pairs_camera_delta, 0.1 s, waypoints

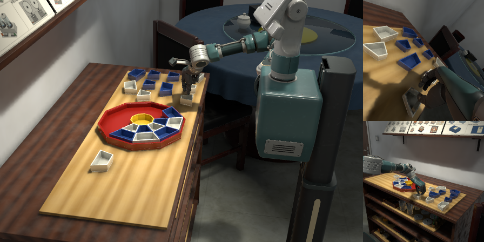R 26 -132 2012, -3 87 49, -21 -49 85, 13, tips 15 32 124, 24 61 125, 6 61 125, -10 41 66, -21 39 59. Base. Camera 944, 3 -87 -49

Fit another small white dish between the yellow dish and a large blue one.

position x=+0 y=+9 z=+6 thumb thumb_x=+0 thumb_y=+0 thumb_z=+0 index index_x=+0 index_y=+0 index_z=+0 middle middle_x=+0 middle_y=+0 middle_z=+0 ring ring_x=+0 ring_y=+0 ring_z=+0 little little_x=+0 little_y=+0 little_z=+0 | base forward=+0 left=+0 turn_left=+0.0
